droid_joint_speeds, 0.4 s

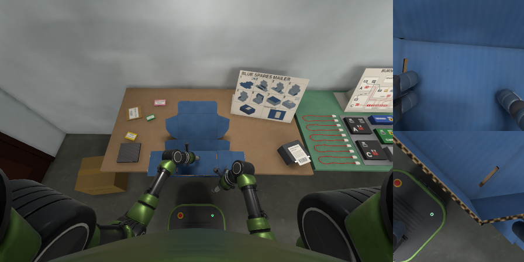R joints -5 -23 106 32 -98 40, 299 -134 859, 24 10 -96, 75 -65 12, 111, tips 0 -65 146, 12 62 147, -12 64 146. L joints -20 -10 90 36 -55 88, 440 51 842, 34 4 -94, -1 -100 -4, 82, tips 0 50 145, 12 -49 147, -12 -49 147. Torso joints 782. Base. Head 0 60. Camera 94 -1 1771, 50 0 -87, 0 -100 0

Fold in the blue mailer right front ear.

[-0.47, 0.15, -0.05, 0.06, 0.24, 0.41, 0.35, 0.000, 0.040, 0.000, 0.000, -0.016, 0.000, 0.000, -0.042, 0.000, 0.00, 0.00, 0.00, 0.00, 0.00, 0.00, 0.32, 0.000, 0.000, 0.000, 0.000, 0.000, 0.000, 0.000, -0.002, -0.001, 0.000, 0.000, 0.000, 0.000, 0.00, 0.00]
